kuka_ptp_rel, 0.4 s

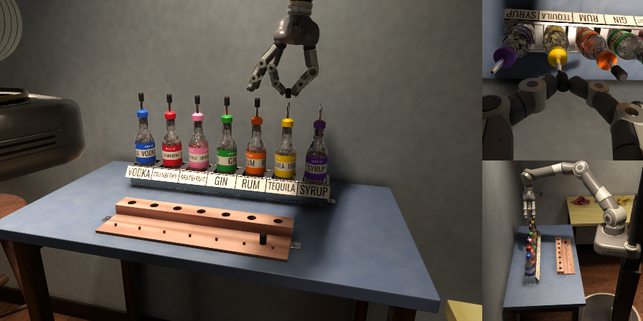R joints 43 53 51 68 -62 92 -130, 700 -169 313, -2 7 -100, -29 95 8, 10, tips 0 -17 175, 30 95 176, 0 16 178, -30 95 176. Torso joints 876. Camera -139 -516 406, 82 48 -31, 51 -86 1

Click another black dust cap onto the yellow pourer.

PTP_REL {A1 0.42, A2 0.90, A3 -0.17, A4 0.34, A5 0.33, A6 -1.06, A7 0.12}
GRIP(0.0)
SET_thumb({thumb_x 0.0, thumb_y 26.1, thumb_z -16.4})
SET_index({index_x 0.0, index_y 2.1, index_z -0.3})
SET_middle({middle_x 0.0, middle_y -37.6, middle_z -28.7})
SET_ring({ring_x 0.0, ring_y 1.8, ring_z -0.9})
